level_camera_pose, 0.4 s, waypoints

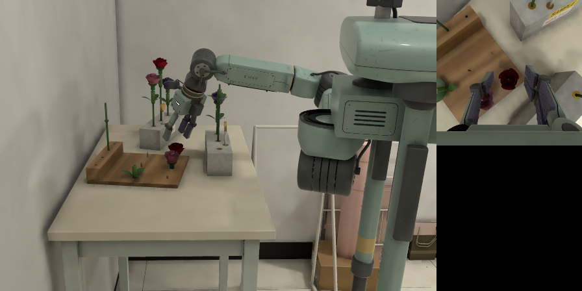R -116 434 1382, -33 89 31, 68 0 73, 61. Base. Camera 531, 1 32 95, 100 -2 0
R471608595467589531568500573061 B500500500

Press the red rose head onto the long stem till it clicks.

R471609595467589531568500573061
